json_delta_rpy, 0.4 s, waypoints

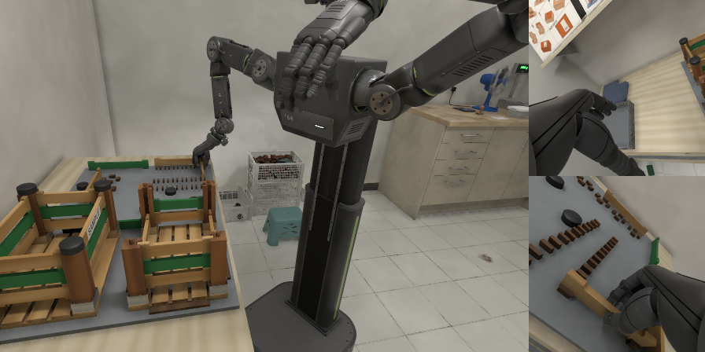R 168 -483 44, 0 0 -100, 86 -50 0, 6, tips 12 28 105, 21 47 106, 5 47 106, -8 34 55, -18 32 50. L 491 287 499, 0 0 -100, -100 0 0, 81, tips 13 10 103, 18 -89 104, 3 -90 105, -11 -90 102, -24 -88 86. Base. Camera 813 531 570, -65 -64 -42, -72 69 7

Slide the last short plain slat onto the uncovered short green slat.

{"right": {"position": {"x": 4.3, "y": 3.0, "z": 37.2}, "rotation": {"roll": 0.8, "pitch": 0.0, "yaw": 2.0}, "grip": 0.00, "thumb": {"thumb_x": 1.0, "thumb_y": 12.2, "thumb_z": -4.2}, "index": {"index_x": -2.0, "index_y": -4.0, "index_z": -2.0}, "middle": {"middle_x": 0.0, "middle_y": -5.6, "middle_z": -2.7}, "ring": {"ring_x": 0.0, "ring_y": 0.0, "ring_z": -3.0}, "little": {"little_x": 1.0, "little_y": 0.0, "little_z": -2.0}}, "left": {"position": {"x": -0.1, "y": -0.2, "z": 0.1}}, "base": {"forward": 0.1, "left": 0.0, "turn_left": 0.0}}
